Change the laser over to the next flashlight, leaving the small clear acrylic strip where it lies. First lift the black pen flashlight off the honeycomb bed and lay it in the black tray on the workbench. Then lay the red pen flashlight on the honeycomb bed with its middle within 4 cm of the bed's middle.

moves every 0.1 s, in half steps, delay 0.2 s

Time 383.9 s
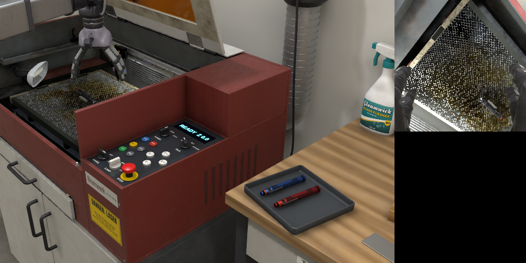C529 R424648605500600500400500506126t518426647i518574647m482574647r482426647e411587584

hold
R497500503504504499500t500506500i500494500m500494500r500506500
R494500508510510496500t500512500i500489500m500489500r500511500
R489498514516518493500i500489500m500489500r500511500
R483496523521528490500t500509499i500489499m500489499r500511499
R477492534527538493500t500506500i500489500m500489500r500511500
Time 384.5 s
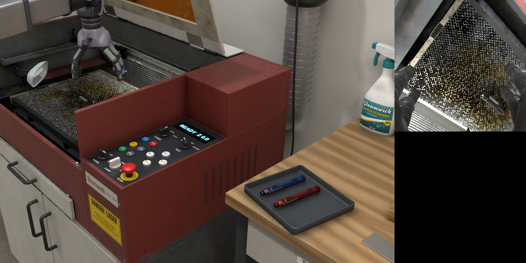C529 R423648606503600507401502513111t518437647i518564647m482564647r482436647e408587582

R473490541530546499500t500505500i500489500m500489500r500511500
R470488547531554506500t500506500i500488500m500488500r500512500
R470486550533556510500t500507500i500489500m500489500r500511500
R470482552535556516500t500508500i500489500m500489500r500511500
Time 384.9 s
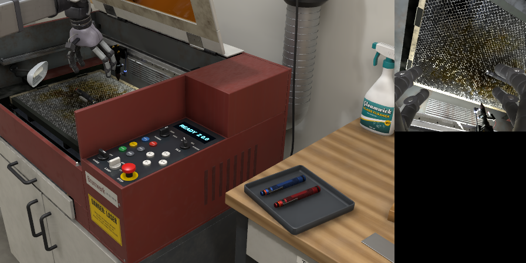C529 R417646616511596525412498547091t518444647i518551647m482551647r482449647e399587579

R467478552535556521500t500508500i500488500m500488500r500512500
R469478551533552527500t500508500i500488500m500488500r500512500
R470476552534550531500t500509500i500488500m500488500r500512500
R470482552525550537500t500509500i500488500m500488500r500512500
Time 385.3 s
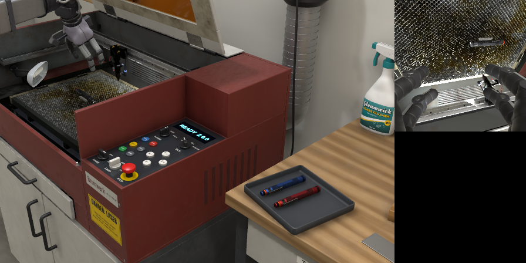C529 R411642628511589544441470575068t518454647i518537647m482537647r482463647e392587579

R469492554516550541500t500511500i500489500m500489500r500511500
R470498555507548541500t500512500i500494500m500494500r500506500
R470498555504548544500t500512500i500496500m500496500r500504500
R470498555500548545500t500502499i500497499m500497499r500503499
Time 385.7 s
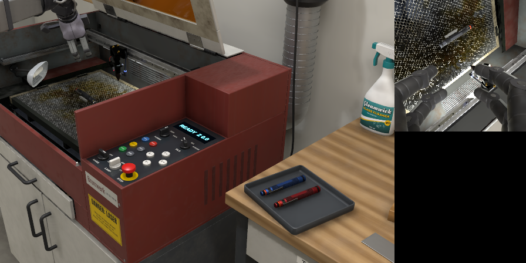C529 R404639640505585553484448584043t518466647i518525647m482525647r482475647e390587585

R469500554499548544500t500509497i500484495m500484495r500516495
R469500557499548544500t500503500i500499500m500499500r500501500
R470500555496548544500
R470500552494548542500i500506502m500506502r500494502
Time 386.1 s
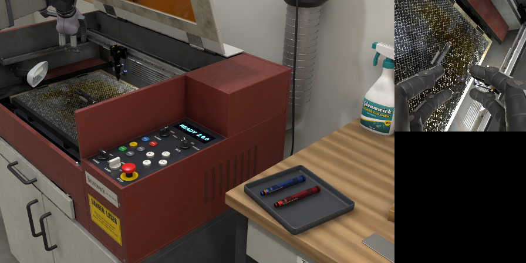C529 R397639652496585553532451581024t518476645i518516644m482516644r482484644e390587597

R472500551494544540500t500502501i500504501m500504501r500496501
R475498545493540535500t500502500
R482500535493532530500
R486500525494524523500
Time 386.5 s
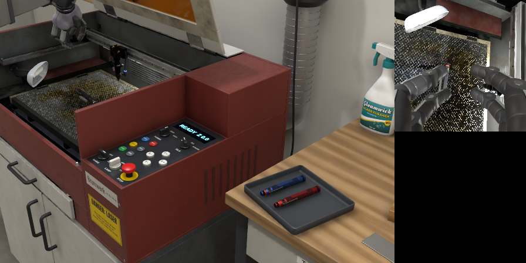C529 R391639664488585551570470565030t518477647i518522647m482522647r482478647e389587609

R490498518497516514500
R493500510499508507500
hold
R500500500
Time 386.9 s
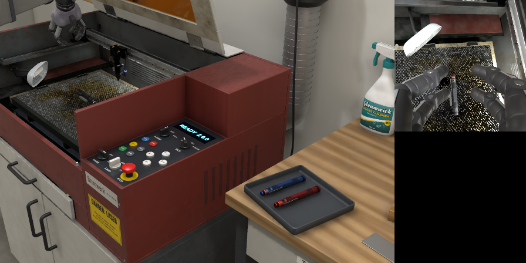C529 R388639668484585551581481556030t518477646i518523647m482523647r482477647e389587614

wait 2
R500504500
R500512500e501512501
R500524500e501524501
R501536501e501536501
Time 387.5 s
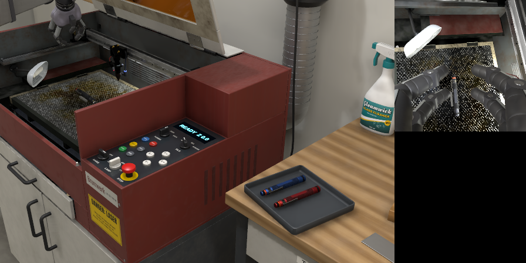C529 R388640668484585551581482556030t518477646i518523647m482523647r482477647e389588614

R501548501e500542506
R500556500e499544507
R499554499e497544506
R500552500e499542504
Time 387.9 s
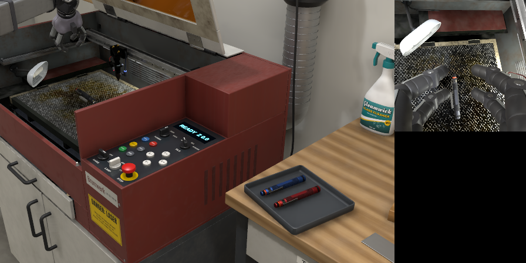C529 R388648668484585550581482556030t518477646i518523647m482523647r482477647e389597614

R500554500e500544503
R500552500e500544503
R500554500e500544503
R500552500e501542501
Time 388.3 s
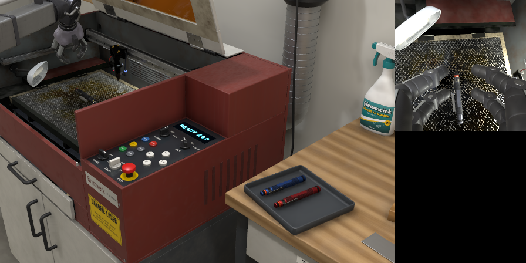C529 R388659668485586549580482557030t518477646i518523647m482523647r482477647e389607615

R500552500e501542501
R500550500e500542500
R500552500e501544501
R500552500e500542503
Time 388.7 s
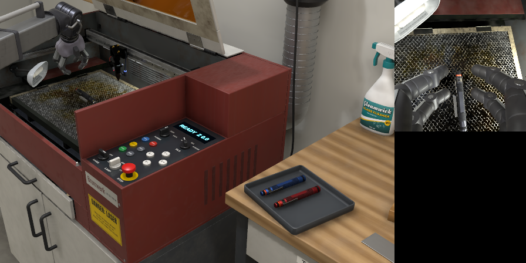C529 R388668668485586549580482557030t518477646i518523647m482523647r482477647e389617615

R500550500e501542501
R500544500e501544499
R500534500e503538494
R500518500e501520499
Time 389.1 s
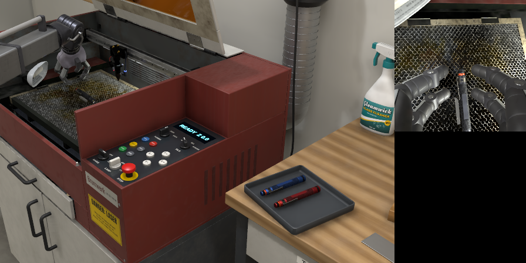C529 R388678668485585550581482556030t518477646i518523647m482523647r482477647e389627614

hold
hold
hold
hold
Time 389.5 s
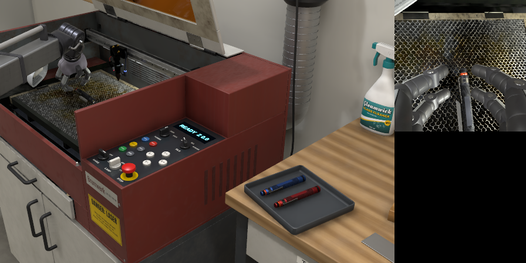C529 R388682668484585551581481556030t518477646i518523647m482523647r482477647e389630614

R501500501
R504502504
R507508507493498499500
R507514510486498494500
R510520513477500492500
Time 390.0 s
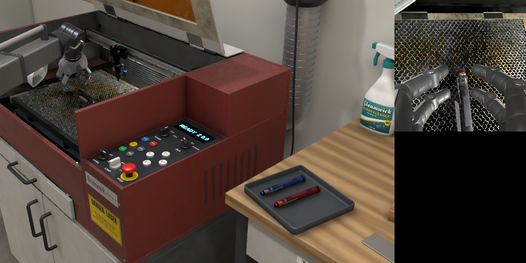C529 R389682669484586549580482557030t518477646i518523647m482523647r482477647e390630615

R508524511473500490500
R507524510470498490500
R504522507467498490500
R500518506467500490500
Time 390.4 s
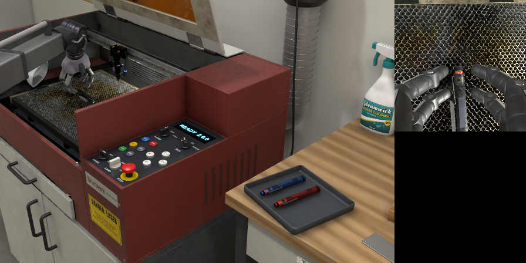C529 R391687671490594532579488561030t518477646i518523647m482523647r482477647e389629628

R499514504470500490500
R500508503473500490500
R500506503477500492500
R500502503483500494500
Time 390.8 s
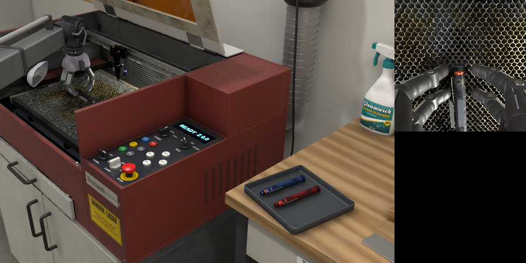C529 R391691671497600509578496562030t518477646i518523647m482523647r482478646e386629641

R499500501489500497500
R500500500
hold
hold
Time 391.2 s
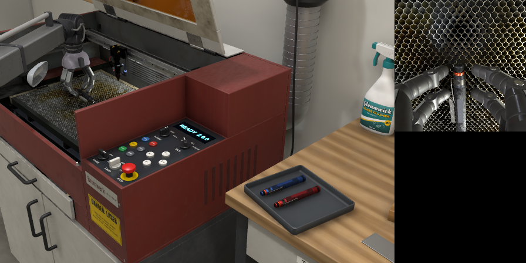C529 R391691671500600500578500563030t518477646i518523647m482523647r482477647e384629647

hold
Rt500505500i500495500m500495500r500505500
hold
Rt500505500i500495500m500495500r500505500
Rt500505500i500495500m500495500r500505500
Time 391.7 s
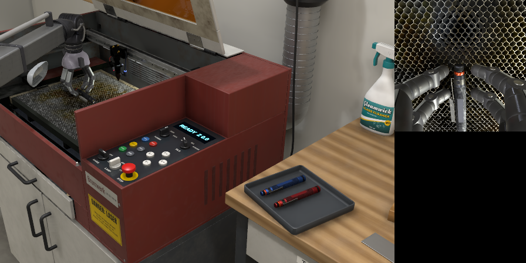C529 R391691671500600500578500563023t518481647i518520647m482520647r482480647e384629647

Rt500505500i500495500m500495500r500505500
Rt500505500i500495500m500495500r500505500
Rt500505500i500495500m500499500r500501500
Rt500505500i500499499m500500499r500500499
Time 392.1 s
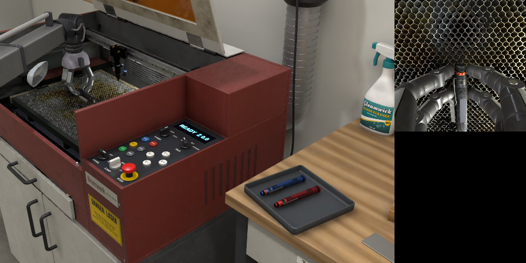C529 R391691671500600500578500563013t518486646i518515647m482516647r482483647e384629647

Rt500501499i500497498m500495498r500505498
Rt500504498i500491497m500489497r500511497
Ri500489496m500488496r500512496
Rt500505498
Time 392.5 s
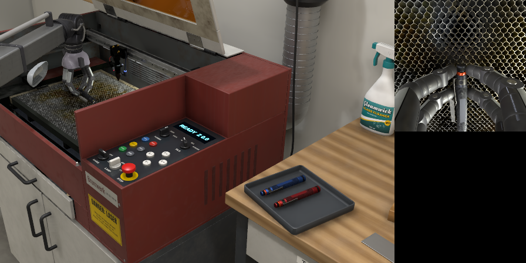C529 R391691671500600500578500563010t518488646i518514647m482516647r482484647e384629647

R500500500501500499500i500491497
R500500500506500494500m500490497
R499500499510500490500
R497498497513500487500
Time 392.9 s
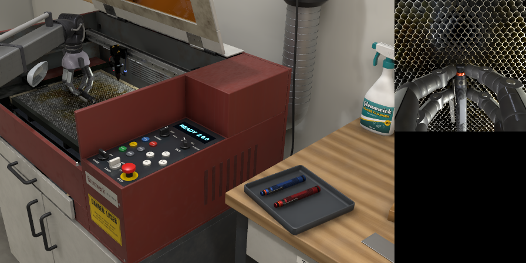C529 R391691671501600502578497563009t518488646i518513647m482514646r482485647e383629646

R497496497516500484500
R497490497520500480500
R499486499523500477500
R497482497524500479500
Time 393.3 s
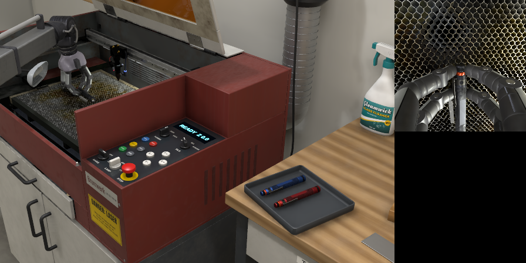C529 R391690671513598514577481561009t518488646i518513647m482514647r482485647e376629638

R497480497524500479500
R497476497523500477500
R497476497520500480500
R499478499517500483500
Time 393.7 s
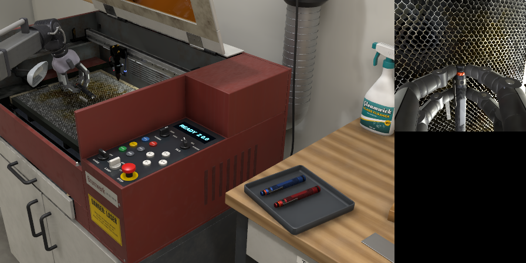C529 R391685671529591531572458556008t518488646i518513647m482514647r482485647e367629628

R500484500511500489500r500509497
hold
hold
hold
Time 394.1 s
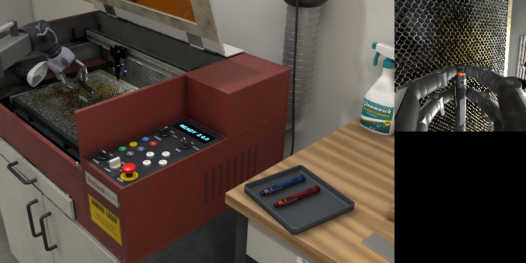C529 R391682671537585538568448552008t518488646i518513647m482514647r482485647e363629623

R499496499
R499488499e500490497
R500476500e499478499
R500464500e500466500
R500454500e500458497
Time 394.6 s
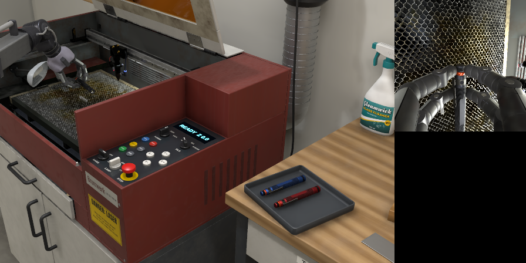C529 R391680671537585538568447552008t518488646i518513647m482514647r482485647e363627623

R500444500e497456494
R500442500e496456493
R500444500e497456494
R500448500e499456499
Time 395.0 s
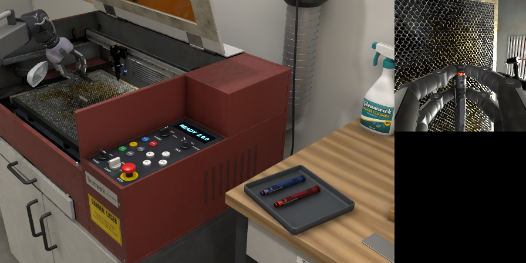C529 R391670671537584539567446551008t518488646i518513647m482514647r482485647e363617622

R500448500497500503500e500456497
R500448500e500456497
R501448499e500458497
R500448500e499458499
